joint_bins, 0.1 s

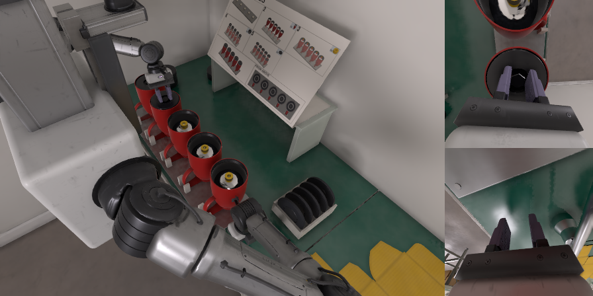R joints 58 56 -110 128 44 -68 3, 280 -240 801, 0 0 -100, 99 -15 0, 36. L joints 30 82 -47 127 96 -69 116, 335 335 978, -9 -40 -91, -98 21 0, 28. Torso joints 392. Base. Camera 19 -471 1691, 38 50 -78, 80 -59 0

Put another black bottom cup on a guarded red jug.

128 128 128 128 128 128 128 98 128 129 128 128 129 128 128 108 128 128 128 128
